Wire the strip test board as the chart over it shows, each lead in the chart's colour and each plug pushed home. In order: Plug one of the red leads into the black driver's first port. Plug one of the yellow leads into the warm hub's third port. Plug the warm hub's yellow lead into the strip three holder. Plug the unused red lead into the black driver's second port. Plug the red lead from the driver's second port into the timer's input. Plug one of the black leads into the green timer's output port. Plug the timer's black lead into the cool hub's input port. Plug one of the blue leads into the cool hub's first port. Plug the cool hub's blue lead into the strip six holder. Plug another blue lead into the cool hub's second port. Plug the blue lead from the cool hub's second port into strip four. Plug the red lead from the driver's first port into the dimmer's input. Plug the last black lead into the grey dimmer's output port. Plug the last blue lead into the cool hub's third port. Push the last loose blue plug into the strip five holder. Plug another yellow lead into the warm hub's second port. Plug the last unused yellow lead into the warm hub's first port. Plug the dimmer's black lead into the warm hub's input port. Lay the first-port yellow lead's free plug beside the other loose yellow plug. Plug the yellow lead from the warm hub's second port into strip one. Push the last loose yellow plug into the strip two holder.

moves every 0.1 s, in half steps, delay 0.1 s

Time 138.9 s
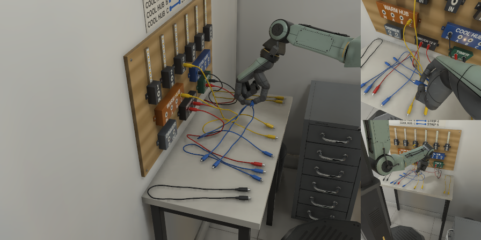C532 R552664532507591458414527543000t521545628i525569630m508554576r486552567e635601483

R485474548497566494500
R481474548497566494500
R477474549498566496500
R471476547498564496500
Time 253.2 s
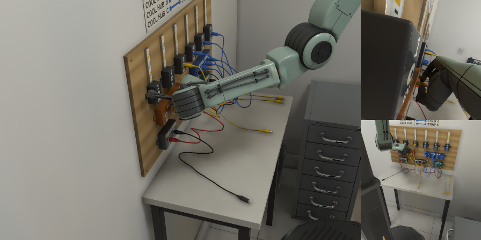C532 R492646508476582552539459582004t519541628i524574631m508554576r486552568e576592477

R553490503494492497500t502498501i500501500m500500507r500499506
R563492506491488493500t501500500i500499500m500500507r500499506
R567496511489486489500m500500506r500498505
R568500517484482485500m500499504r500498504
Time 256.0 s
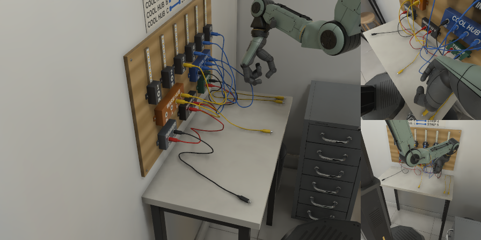C532 R570661567548582469412544481007t522537628i524575631m508552589r486548580e612602517

R531514547480460520500
R529516545482462522500
R526514544484464522500
R524514540486466521500
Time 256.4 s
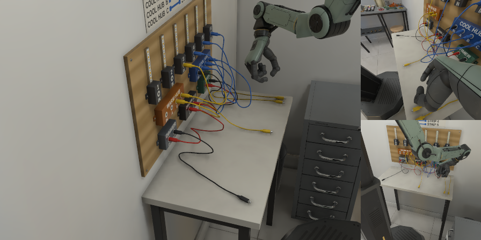C532 R577665577544585470418524449007t522537628i524575631m508552589r486548580e608596534

R524514538490468521500
R523514534492470521500
R519512532494472521500
R515508527496478519500
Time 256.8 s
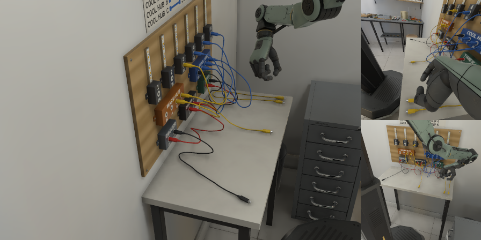C532 R582668585536589472430506429007t522537628i524575631m508552589r486548580e606587549

R510506517497486512500
R507504507501494506500
hold
hold
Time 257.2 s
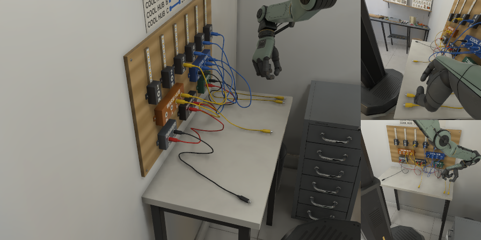C532 R583669589531591474437500423007t522537628i524575631m508552589r486548580e605581557

hold
R498504500
R498514500e498510504
R500530500e498526504
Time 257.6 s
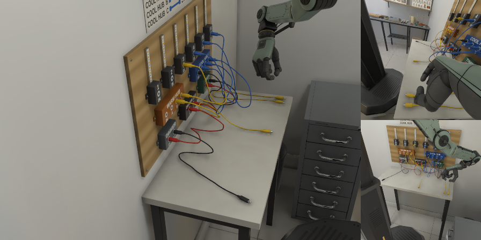C532 R583670589531591474437500423007t522537628i524575631m508552589r486548580e605581557

R502544500e497530508
R500546502e495528513
R498540502e498534504
R498536500e500540500
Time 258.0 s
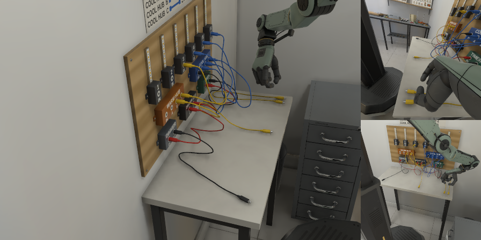C532 R583679589531591474437500423007t522537628i524575631m508552589r486548580e604586559

R500536498e500540498
R500536500e500540498
R500532500e501546494
R500522500e503548488
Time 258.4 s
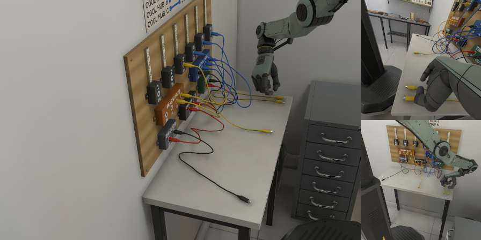C532 R583687589531591474437500423007t522537628i524575631m508552589r486548580e604595559

Re501526492
hold
hold
hold
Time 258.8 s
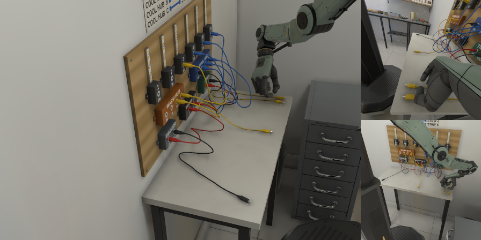C532 R583689589531591474437500423007t522537628i524575631m508552589r486548580e605601557

hold
R507506491
R512512483502500498500
R516518478504502496500
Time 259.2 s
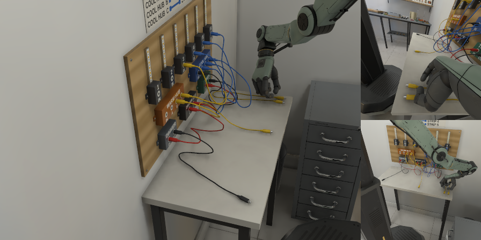C532 R584690587532591474436500423007t522537628i524575631m508552589r486548580e605602556

R514520479504502496500
R509520485
R503518494
R497512490500506500500
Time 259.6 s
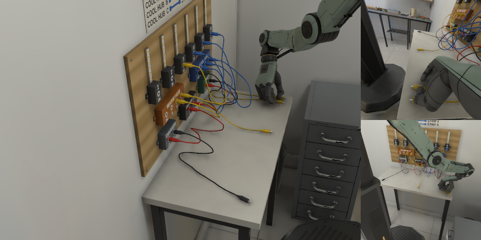C532 R587694584533591476436503423007t522537628i524575631m508552589r486548580e607607550

R490508485502512500500
R490508479500514500500t500500501
R490508479500512502500
R495506486498508502500
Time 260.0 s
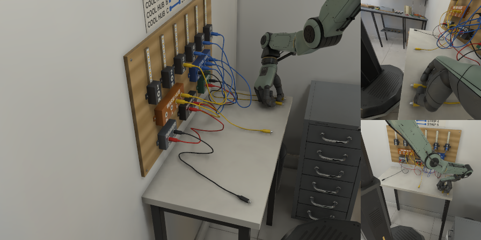C532 R585695581532591474430504429007t522537629i524575631m508552589r486548580e609609547

hold
hold
hold
R502504498500496500500
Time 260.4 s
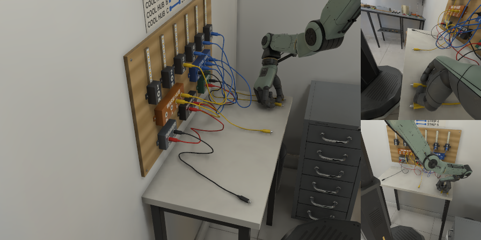C532 R584696579531591473428504431006t523538629i524575631m508552589r486548580e609611544

R504504496500492500500
R504506498
R502508500t499500500i500498500
R502508502t499500499i500498499
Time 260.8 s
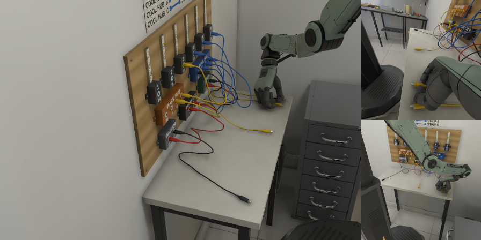C532 R585696579532591475431505428006t523539629i524575631m508552589r486548580e609611544

Rt500504498i501496498m500500498r500500497
Rt501508497i501493498m500500496r500500496
Rt501511495i502490496
Rt502516492i503486493m500500496r500500496
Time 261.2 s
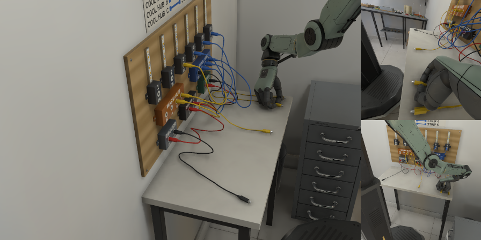C532 R585697579532591474431504428000t523543627i525570628m508552586r486548577e609610545

Rt502516492i503486493m500500496
Rt501513494i502488495m500500496r500500497
Rt500509496i499491497m500500496r500501497
Rt500508496i497493497m500500496r500501497
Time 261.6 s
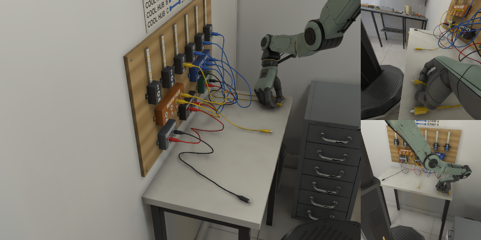C532 R585697579532591474431504428000t523544627i528569629m508552581r486548573e609610545

R500500500t501510495i499491496m500500496r500501497
R500496500t501512493i501489494r500501497
R500488500t502514492i503487492m500501498
R500476500t501510495i502490495m500501498r500501498
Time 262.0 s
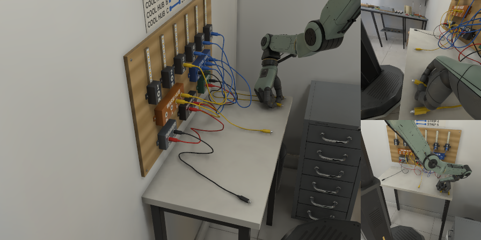C532 R585696579532591474431504428000t523544627i525569629m508552577r486550569e609611544

R500470500t500506497i500494497m500501498r500501498
R500474498t500507497i498493497m500501499r500502499
R500482498t501506497i500494497
R500490500
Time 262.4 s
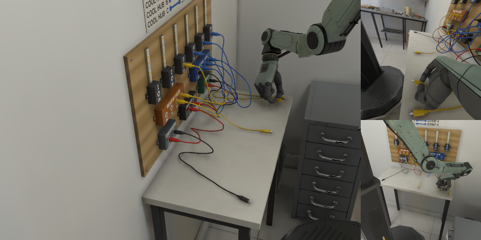C532 R585690579531591475431504428000t523544627i525569629m508554575r486552567e610613541

Rt501508497i501492497
hold
hold
R500498500t501509496i502491495
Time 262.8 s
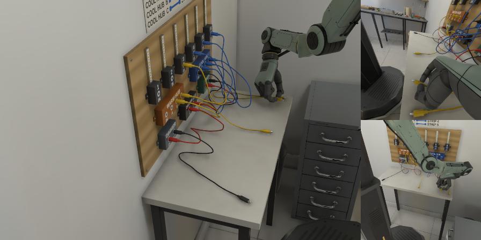C532 R585690579532591474431504428000t523544628i524569630m508554575r486552567e610613541

R500490500e500490502
R500474500e500474502
R500458500e500462500
R500452500e500458498
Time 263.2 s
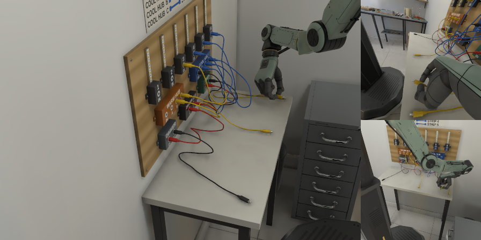C532 R585685579532591474431504428000t523544628i525569630m508554575r486552567e610610541

R500452498e500458498
R500456500e500458500
R500470500e498458504
R500488500
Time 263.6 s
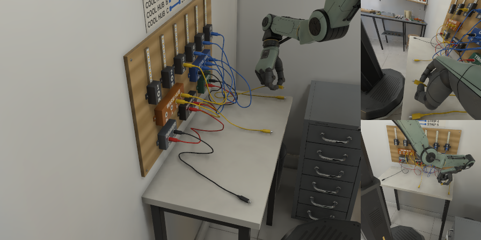C532 R585675579532591474431504428000t523544628i525569630m508554575r486552567e610601541

hold
hold
hold
hold
R495498494502506496500
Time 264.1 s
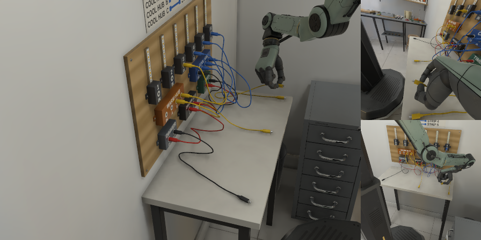C532 R585675579532591474431504428000t523544628i525569630m508554575r486552567e610598541

R489496487505514491500
R479492474511524485500
R472490465514532481500t501510496i502490495
R468488457518538476500t501512495i502488494
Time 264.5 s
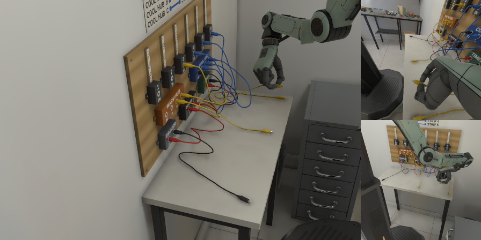C532 R582674576535590475424512436000t523544628i525569630m508554575r486552567e611601535

R465486451520544476500t501515492i502485491m500500501
R460484446522550476500t502516491i503484490
R458482442524554476500t502519489i500482488
R456482440524554480500i499482487
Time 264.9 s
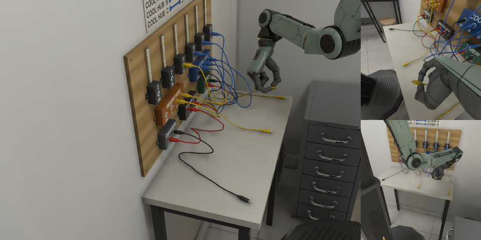C532 R575670566543587475412535468000t522545629i529568630m508554576r486552567e614608518

R458480438524552483500t504519489i504481488
R458478438525552485500t503520488
R460478440523550488500
R460480440521550492500
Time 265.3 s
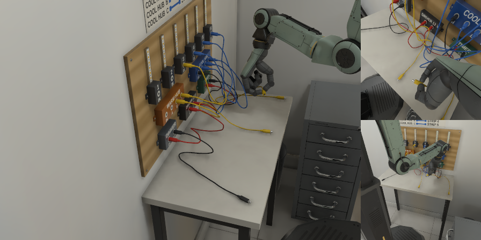C532 R565666552546585474414550512000t523545628i524568630m508554576r486552567e619611501

R460480442522550496500
R460478442522548498500
R460478440520546500500
R462480441520544504500
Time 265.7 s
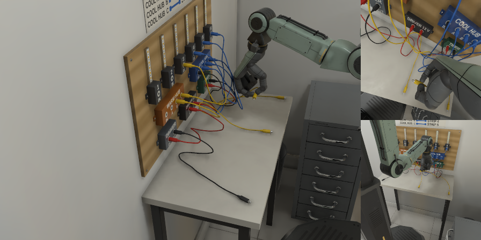C532 R556661539539588473429548551000t523545628i524568631m508554576r486552567e626612493

R462480443521542506500
R462480445521542508500
R462482445519542510500
R462482445519540512500
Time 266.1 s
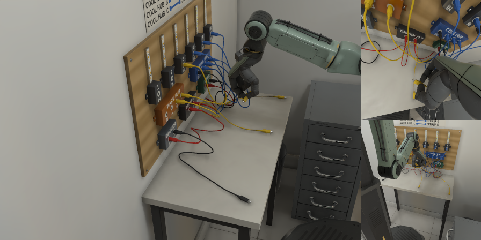C532 R547657527527593477449534579000t523545628i524568631m508554576r486552567e630611491

R460480446519540514500
R458482444522540516500
R454482442524542520500
R448482441524544522500
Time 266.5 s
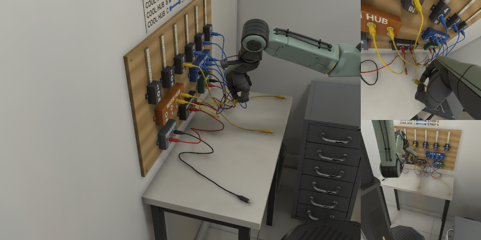C532 R538653515511599488473515595000t523545628i524568631m508554576r486552567e627612493

R444484441522544524500
R436486442525544526500
R431488449523542526500
R425490455518538524500
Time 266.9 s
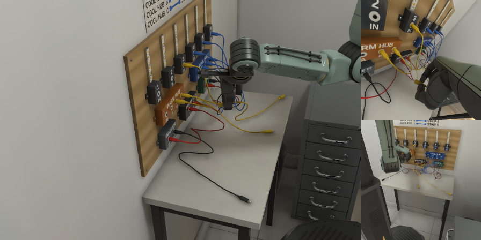C532 R524649503491599508506493600000t523545628i524568631m508554576r486552567e613611489

R422492468516532521500
R423494477512524517500
R428498485507518513500
R437500492503512510500
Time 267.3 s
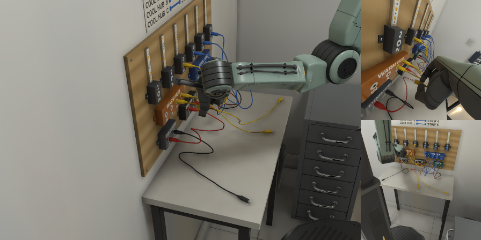C532 R507647496480595525533483593000t523545628i524568631m508554576r486552567e593605481

R453500497501506506500
R472498499498504502500
R488498501
Rt502516491i503484491m500500499
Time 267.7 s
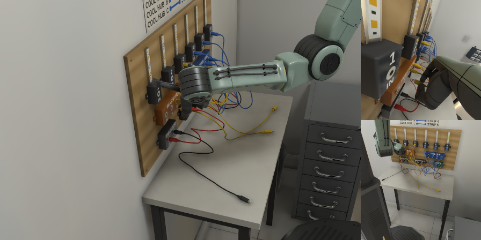C532 R496647495477593528540483590000t523545628i524568631m508554576r486552567e582600477

R500500500500498502500t501512494i502488493m500501498r500500499
Rt501509496i501491495
hold
Rm500499501r500500501
